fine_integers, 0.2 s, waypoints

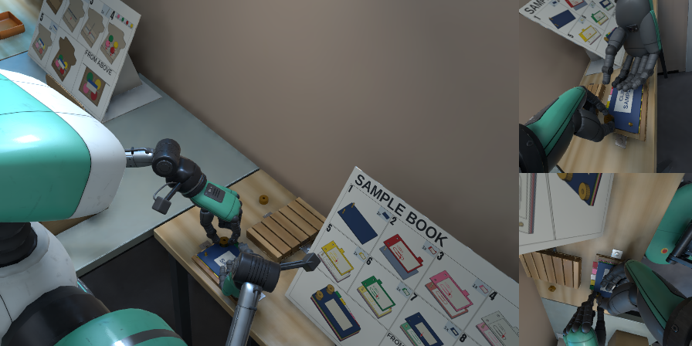R 478 55 64, 48 84 -26, -12 -23 -97, 17, tips 15 31 125, 21 63 125, 4 63 125, -12 63 121, -28 65 110. L 492 130 37, 4 -4 -100, -58 81 -5, 6, tips 17 -33 124, 15 -63 126, 7 -44 64, -10 -42 57, -22 -41 52. Base. Camera -55 -510 1000, 52 52 -68, 73 -68 4
47790,5473,6386,-17886,4685,-3673,1667,1507,3116,12458,2073,6277,12520,405,6289,12529,-1208,6335,12143,-2777,6495,10966,49244,12994,3658,-9555,29681,-738,567,1712,-3273,12412,1515,-6286,12574,653,-4395,6400,-995,-4155,5692,-2187,-4121,5175,0,0,0

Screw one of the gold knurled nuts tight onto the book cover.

47796,5389,6177,-17851,4645,-3704,1910,1510,3127,12460,2074,6286,12521,378,6679,12591,-1205,6276,12139,-2771,6500,10964,49184,12906,3676,-14830,27351,-644,675,1652,-3130,12408,1516,-6443,12570,651,-4408,6522,-1010,-4095,5749,-2102,-4003,5254,-36,64,-7
